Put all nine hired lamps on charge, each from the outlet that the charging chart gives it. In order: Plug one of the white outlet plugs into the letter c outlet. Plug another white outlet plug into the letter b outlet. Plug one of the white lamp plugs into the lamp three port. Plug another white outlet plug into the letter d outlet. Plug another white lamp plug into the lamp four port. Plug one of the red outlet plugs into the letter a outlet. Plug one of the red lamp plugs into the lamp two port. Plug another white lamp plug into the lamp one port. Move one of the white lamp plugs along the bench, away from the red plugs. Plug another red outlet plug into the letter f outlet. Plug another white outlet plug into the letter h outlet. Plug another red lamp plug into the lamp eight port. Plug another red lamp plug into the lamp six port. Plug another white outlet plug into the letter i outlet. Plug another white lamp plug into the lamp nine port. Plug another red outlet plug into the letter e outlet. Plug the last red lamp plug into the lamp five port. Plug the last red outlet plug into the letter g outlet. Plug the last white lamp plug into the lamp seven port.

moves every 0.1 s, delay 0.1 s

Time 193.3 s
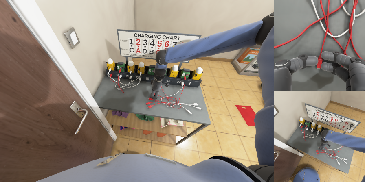C551 R538674383500600500469500405007t500485655i515514657m485516657e628536356

R498501497t500491505m500506504
Rt500497501i500503501m500502501
Rt500498501m500502501
hold
Rt500505501i500496501m500496501
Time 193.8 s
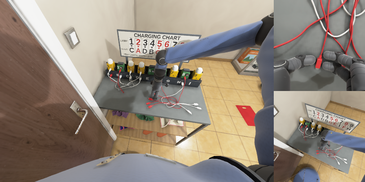C551 R538675383500600500469500405018t500479658i515519660m485519660e628536356

Rt500505500i500495500m500495500
Rt500505500
Rt500504500i500495500m500495500
Rt500500501i500495500m500495500
Rt500498500i500495500m500501500
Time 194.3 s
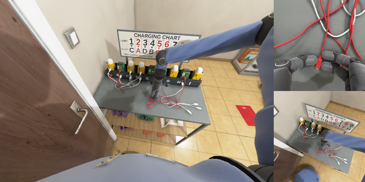C551 R538675383500600500469500405009t500484659i515515660m485515660e628536356

Ri500495500m500501500
Rt500503498i500498498m500497498
Rt500510495i500494496m500491496
Rt500515492i500490494m500487494
R500498499t500515491i500489493m500487493
